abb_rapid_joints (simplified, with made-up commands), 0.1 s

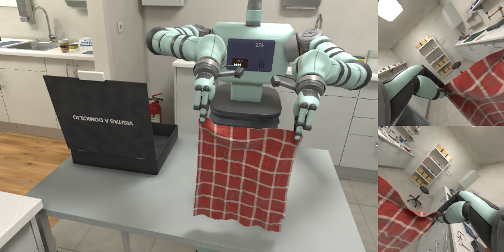R joints 93 39 -74 71 60 -70 93, 710 -96 330, 42 2 -91, 91 -10 41, 0, tips 12 35 105, 14 47 106, 6 37 54. L joints 76 36 -48 72 50 -67 76, 715 114 310, 42 -15 -89, -91 -5 -42, 0, tips 13 -33 105, 14 -45 106, 6 -37 54. Torso joints 311. Base. Camera 1310 -9 598, -89 -18 -43, -20 98 1
T_ROB_R: MoveAbsJ [93.4,38.5,-74.2,70.5,59.7,-70.4,92.7], v10, fine, tool0;
T_ROB_R: g_MoveTo 0.0;
T_ROB_R: Set_thumb [11.9,35.0,105.4];
T_ROB_R: Set_index [13.9,47.1,106.4];
T_ROB_R: Set_middle [5.7,37.2,54.3];
T_ROB_L: MoveAbsJ [76.1,36.4,-48.0,72.0,50.0,-67.2,75.5], v10, fine, tool0;
T_ROB_L: g_MoveTo 0.0;
T_ROB_L: Set_thumb [12.7,-32.7,105.3];
T_ROB_L: Set_index [14.3,-44.7,105.8];
T_ROB_L: Set_middle [5.7,-37.0,54.2];
Set_torso [311.5];
Set_base [0.0,0.0,0.0];

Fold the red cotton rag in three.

T_ROB_R: MoveAbsJ [91.2,39.2,-74.2,68.9,54.7,-60.8,87.5], v150, fine, tool0;
T_ROB_R: g_MoveTo 0.1;
T_ROB_R: Set_thumb [13.5,45.4,102.1];
T_ROB_R: Set_index [15.5,35.0,102.2];
T_ROB_R: Set_middle [5.7,37.2,54.2];
T_ROB_L: MoveAbsJ [78.1,34.3,-49.5,67.2,47.1,-64.4,71.9], v200, fine, tool0;
T_ROB_L: Set_thumb [12.7,-42.2,102.5];
T_ROB_L: Set_index [15.8,-34.2,101.8];
T_ROB_L: Set_middle [5.7,-37.0,54.9];
Set_base [0.1,0.0,0.0];
